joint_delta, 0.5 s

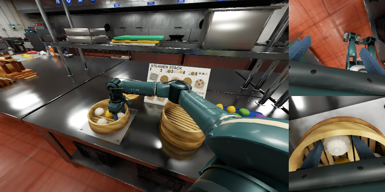R joints 79 28 -83 78 -100 91 7, 540 -148 851, 0 0 -100, -66 75 0, 68. L joints -4 136 19 85 136 -103 11, 372 403 1208, 0 0 -100, 0 -100 0, 110. Torso joints 337. Base. Head -32 34. Camera 105 -47 1284, 70 -44 -56, -53 -85 0

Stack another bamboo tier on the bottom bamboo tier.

R555582541627554580600462 B500500500
